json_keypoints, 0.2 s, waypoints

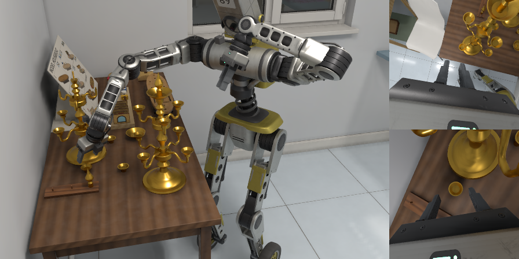R 565 -377 868, 0 -48 -88, -100 5 -3, 68. L 338 97 1208, 44 -19 -88, -63 -77 -15, 24. Base. Camera 1382 758 1743, -70 -52 -50, -59 81 -1
{"right": {"points": [564.9, -319.8, 972.9, 609.3, -379.3, 868.9, 521.5, -375.0, 866.1]}, "left": {"points": [284.6, 119.7, 1312.8, 323.8, 79.8, 1204.4, 351.3, 113.4, 1210.8]}, "base": [0.0, 0.0, 0.000]}

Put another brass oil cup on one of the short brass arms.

{"right": {"points": [564.8, -320.3, 949.7, 609.0, -380.2, 845.7, 521.0, -379.7, 845.3]}, "left": {"points": [284.6, 119.7, 1314.0, 323.8, 79.7, 1205.6, 351.2, 113.4, 1212.0]}}
